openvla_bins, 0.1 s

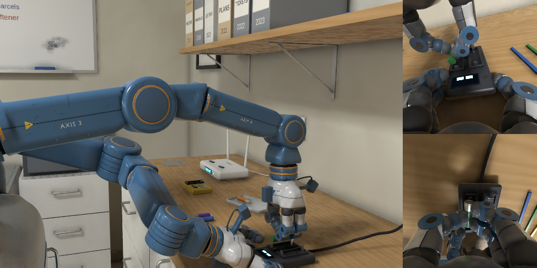R 177 209 845, 2 99 10, 37 9 -92, 2, tips 0 -14 108, 15 10 113, -15 10 113. L 124 248 803, 84 34 42, 34 28 -90, 70, tips 0 47 115, 15 -41 117, -15 -50 116. Camera 387, 1 -99 -15

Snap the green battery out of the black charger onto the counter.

128 127 129 128 124 128 0 128 128 128 128 128 128 128 128 128 128 128 128 128 128 128 121 128 128 128 128 128 128 128 128 128
